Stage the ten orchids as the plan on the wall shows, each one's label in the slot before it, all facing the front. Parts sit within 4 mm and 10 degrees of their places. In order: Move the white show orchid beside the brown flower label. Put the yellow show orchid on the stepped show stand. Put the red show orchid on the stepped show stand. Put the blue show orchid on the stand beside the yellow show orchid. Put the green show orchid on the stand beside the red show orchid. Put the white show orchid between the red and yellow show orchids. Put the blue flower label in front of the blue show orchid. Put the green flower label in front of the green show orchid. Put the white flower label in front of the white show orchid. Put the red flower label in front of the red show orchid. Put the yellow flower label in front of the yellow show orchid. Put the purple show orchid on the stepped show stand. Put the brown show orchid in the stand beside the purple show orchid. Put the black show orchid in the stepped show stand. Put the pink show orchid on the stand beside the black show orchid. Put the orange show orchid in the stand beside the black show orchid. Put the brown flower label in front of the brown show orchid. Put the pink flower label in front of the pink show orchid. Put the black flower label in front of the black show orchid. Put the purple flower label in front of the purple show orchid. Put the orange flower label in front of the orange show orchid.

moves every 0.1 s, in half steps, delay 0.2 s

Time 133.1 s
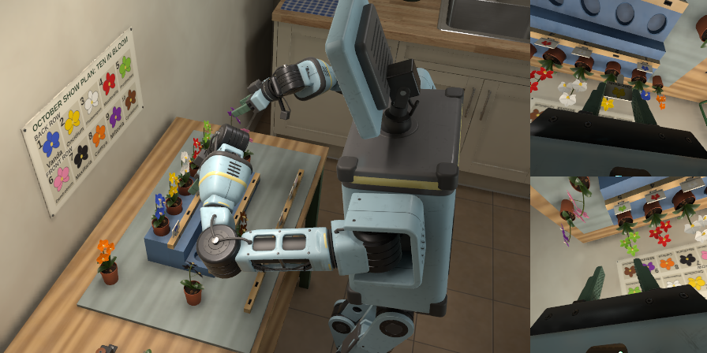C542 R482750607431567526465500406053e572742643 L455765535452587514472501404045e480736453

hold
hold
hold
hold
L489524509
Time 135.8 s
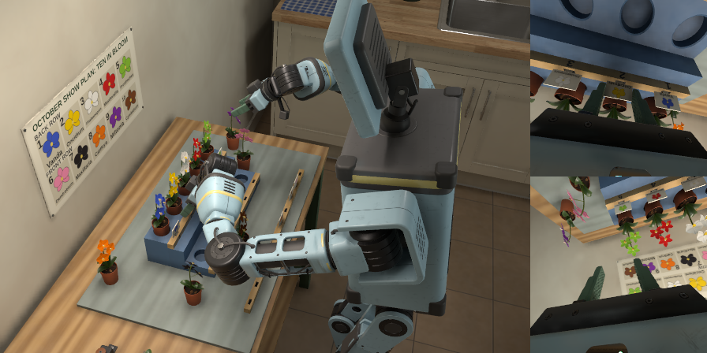C542 R482750607431567526465500406053e572742643 L447794542452587514472501404045e484749458

hold
R500506508500494500512 L507488498
R501516520500486500500 L518468495
R505522541500478500500 L522452482
R507528562500470497500 L519448463502498504500
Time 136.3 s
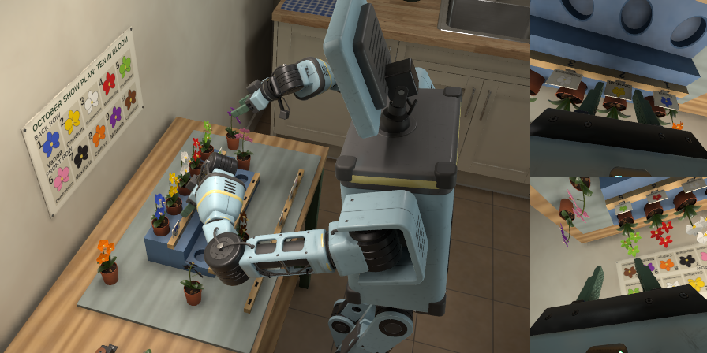C542 R482752610429567521472500404065e576741644 L449789541452587515472501404052e484748458

R508526579500466497500 L513448443502498507500e487480444
R510524586501464499500 L504446426502498510500e488478428
R507524586500464500500 L496446417502496510500e493478420
R505532582499466501500 L493450411502496510500e499480417
R505544576500466503500 L489450410502496510500e505478414
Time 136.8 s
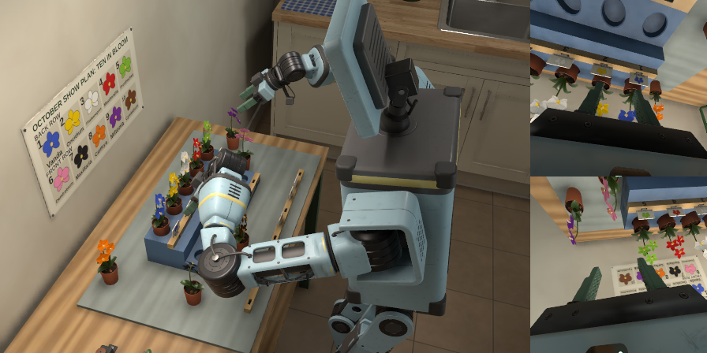C542 R484759632427568498503500400065e598732649 L451775523445582515474500403052e481743441

R506558569502466504500 L485452411503496511500e509478412
R506568563502468504500 L481452413503498511500
R507578559501470501500 L476458412502498510500
R507580554501472501500 L475458410502496513500
R508586549500472503500 L475460410503496514500
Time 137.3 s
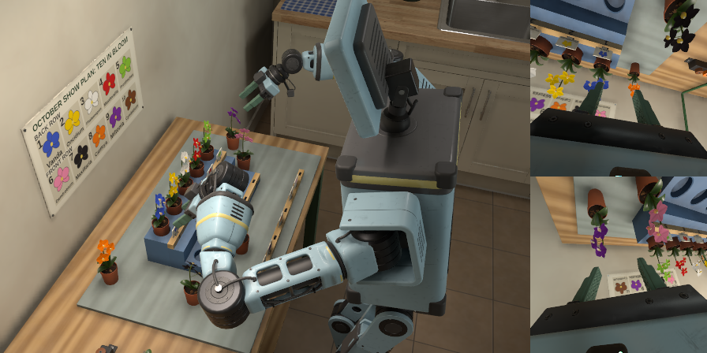C542 R485775648429566478530500405065e600733649 L447763501437576516476500403052e485737417

R506590544500472503500 L476462409503498514500
R501590537501470501500 L479460409502500513500e548470411
R495582523500472500500 L483464418502500510500e547468424
R490566507500476500500 L487470435
R490544499500484500500 L493482458500500503500
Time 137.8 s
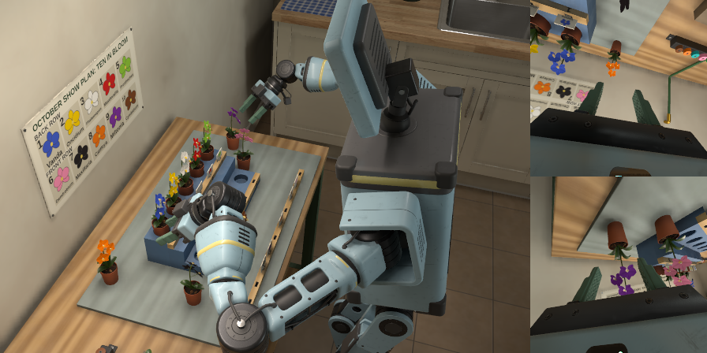C542 R485799659437564457556499417065e587749644 L441752475428567517478500403052e496730394

L498490482
hold
hold
R501502501
R490512493
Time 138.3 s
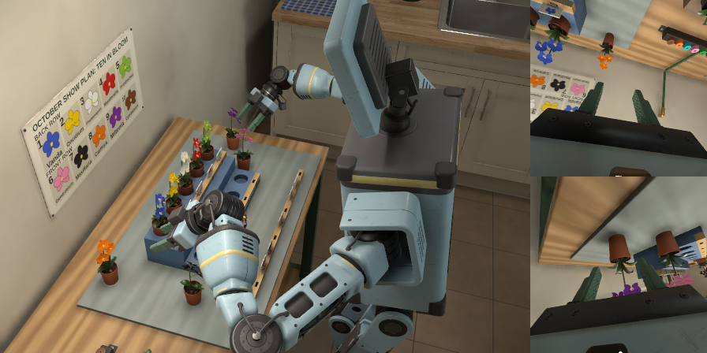C542 R484803659439564454560500420065e580752641 L441750472427567517478500403052e500729390

R474528478
R461540469500498500500
R458542469
R464536471
R475528479
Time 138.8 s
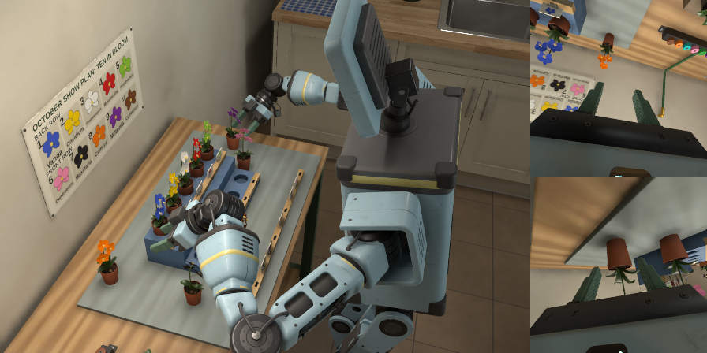C542 R477810653439564453561500421065e573756637 L441750472427567517478500403052e500729390

R487516490
hold
hold
R500500500500500500481
hold
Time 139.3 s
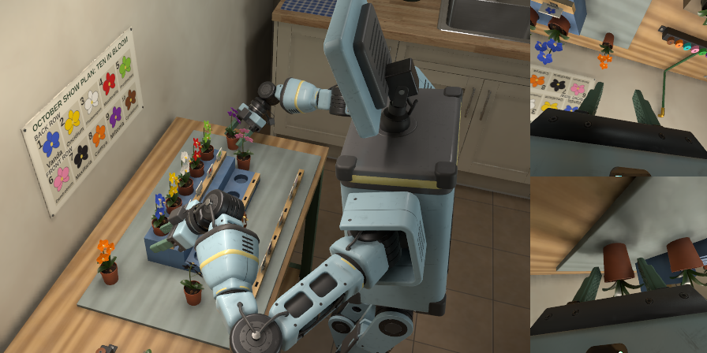C542 R474814650439564453561500421065e569757635 L441750472427567517478500403052e500729390

hold
hold
hold
hold
R499468499500506500500
R497434497500512500500e549474533
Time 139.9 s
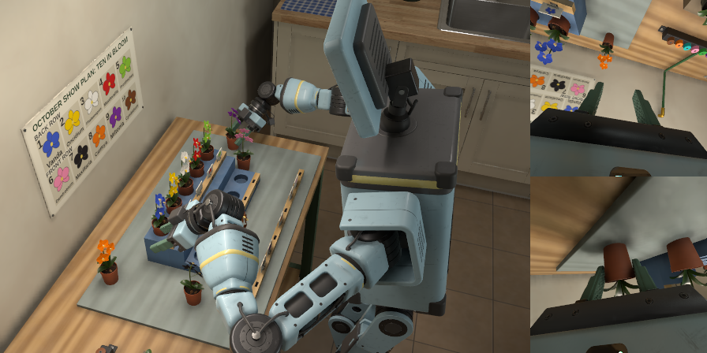C542 R474814650439564454560500420047e569757635 L441750472427567517478500403052e500729390

R497408489501518501500
R496402475500522500500
R495398462500524500500 L500500500
R493400452499524501500
R493404444499522501500
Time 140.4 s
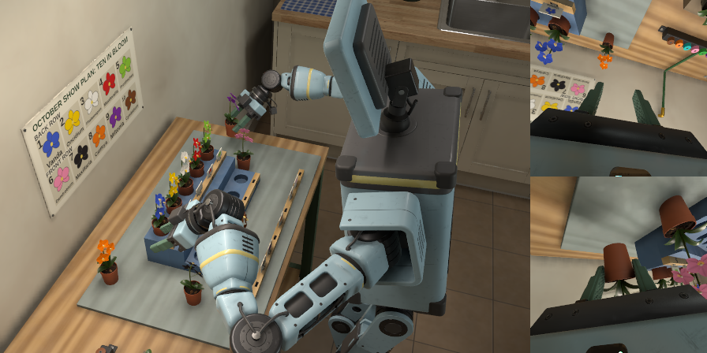C542 R473789644431565467544501410047e584748644 L441750472427567517478500403052e500729390

R494410437499522501500
R495418427497522500500
R496428419497522500500
R497440412499522499500
R502454405499522499500e477496498
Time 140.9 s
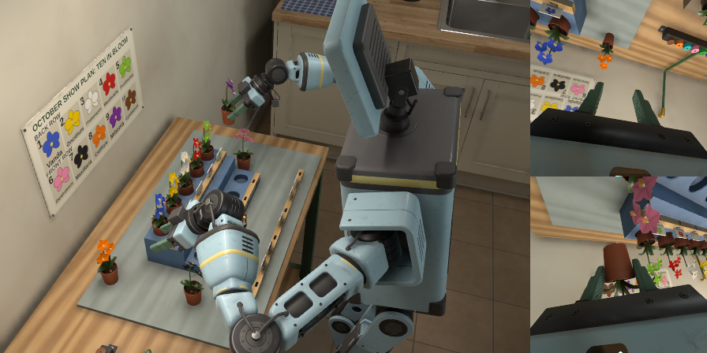C542 R472769627426565481526501403047e589738647 L441750472427567517478500403052e500729390

R504474399497522500500
R506494398499524501500
R507520399499528501500
R507536405499532501500
R506554415500534500500
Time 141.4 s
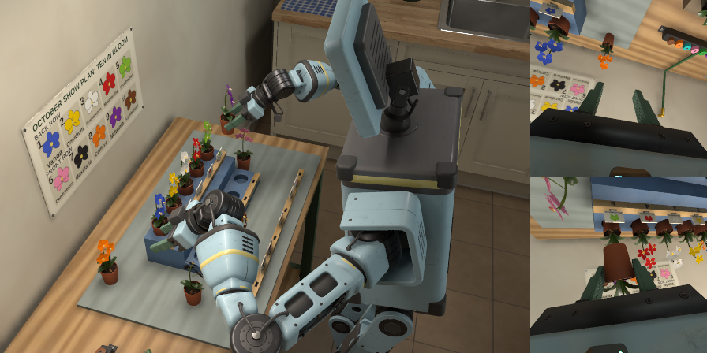C542 R474764601424565498503501400047e579744644 L441750472428567516478500403052e500729390

R508566425500536500500
R510580437500538500500
R508592450500536500500e461572436
R506600464500530500500e477562443
R504600476500526500500e493556449
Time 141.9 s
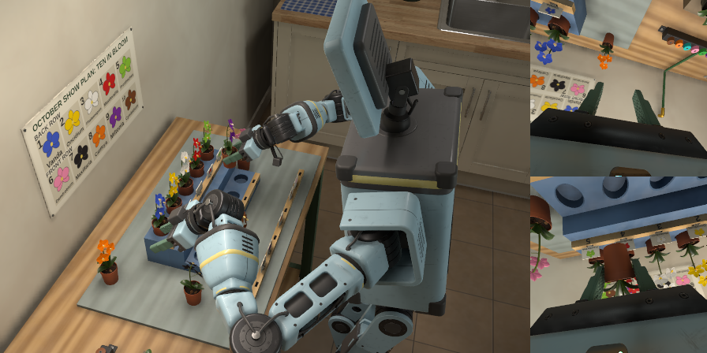C542 R476783582427564523470500405047e564764628 L441750472427567517478500403052e500729390

R504588487500518500500e502544460
R503568494500512500500e506528476
R503538500
hold
R500502500
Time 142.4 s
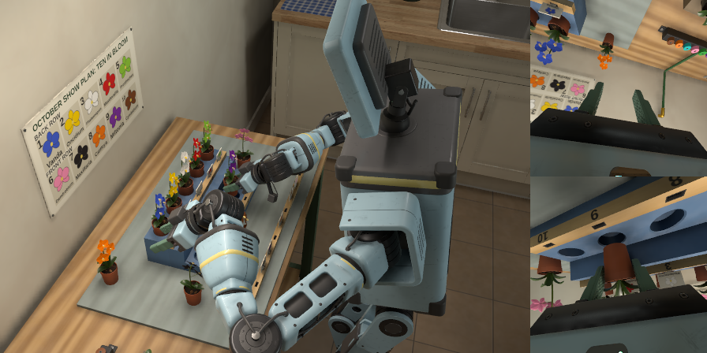C542 R477803578431564534456500410047e563774619 L441750472427567517478500403052e500729390

hold
R500502500
R500510503
R502520504
R502526504
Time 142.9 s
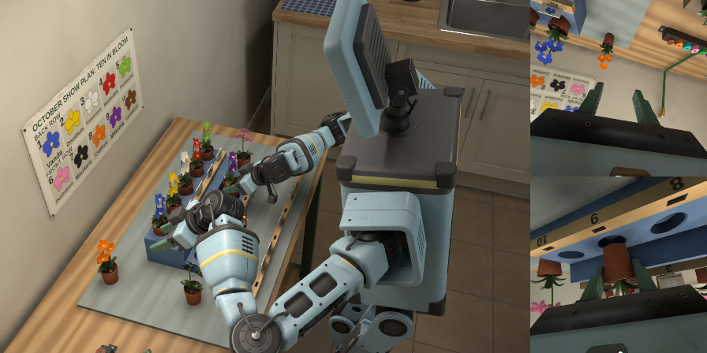C542 R477805578431564534456500410047e564774619 L441750472427567517478500403052e500729390

R501526501
R500524500
R500522500
R500514500
hold
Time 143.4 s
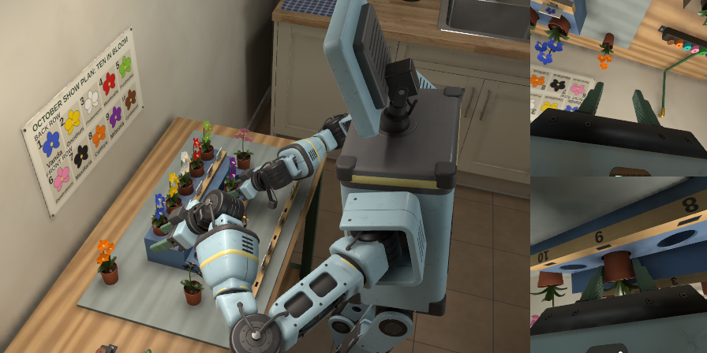C542 R477811579431564534456500410047e566776618 L441750472427567517478500403052e500729390

hold
hold
R499504501500500500512
hold
hold
hold
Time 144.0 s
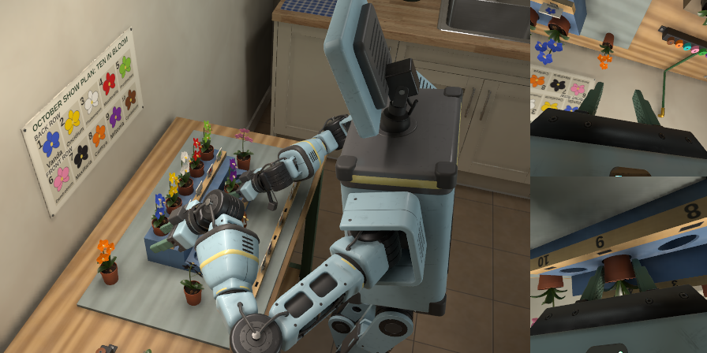C542 R477812579431564534456500410059e566776618 L441750472428567517478500403052e500729390

R508490494
R525474485
R540462478
R547456473e503498506
R550462459501494499506
